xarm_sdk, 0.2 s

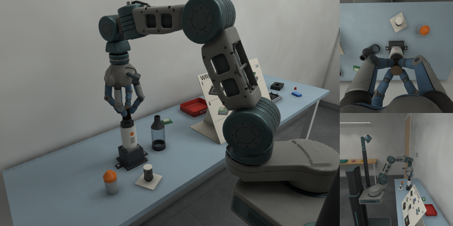R 543 284 980, 0 0 -100, 69 73 0, 22, tips 0 -20 156, 21 0 157, 0 21 158, -21 0 157. Camera -111 568 1322, 72 -52 -46, -59 -80 -3
arm.set_servo_cartesian([542.9, 284.1, 980.3, 179.9, 0.0, 136.7])
arm.set_gripper_position(118)
arm.move_thumb(0.0, -20.3, 156.3)
arm.move_index(20.5, 0.0, 157.2)
arm.move_middle(0.0, 21.0, 157.5)
arm.move_ring(-20.8, 0.0, 157.2)

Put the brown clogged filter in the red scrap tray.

arm.set_servo_cartesian([543.4, 283.6, 991.2, 179.9, 0.0, 136.1])
arm.set_gripper_position(40)
arm.move_thumb(0.0, -2.7, 146.7)
arm.move_index(-8.5, 0.0, 139.5)
arm.move_middle(0.0, -9.2, 139.7)
arm.move_ring(8.3, 0.0, 139.6)
